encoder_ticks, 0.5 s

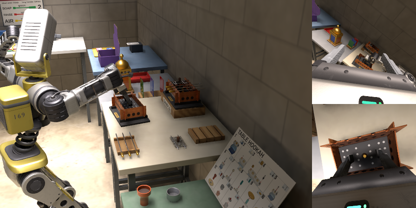R joints 100 -8 -106 61 -97 77 86, 556 65 938, 40 -11 -91, -26 -97 0, 80. L joints 67 103 18 142 -74 83 71, 253 277 1300, 97 -5 -23, 2 -96 29, 110. Torso joints 377. Base. Camera -352 -1465 1705, 54 74 -41, 81 -59 -1
3183,1962,838,2743,941,2920,3025,80,2812,3225,2257,3667,1211,2988,2859,110,377,0,0,2048

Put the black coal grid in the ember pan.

3134,1953,806,2735,908,2880,3048,70,2813,3224,2257,3667,1212,2989,2860,110,377,0,0,2048
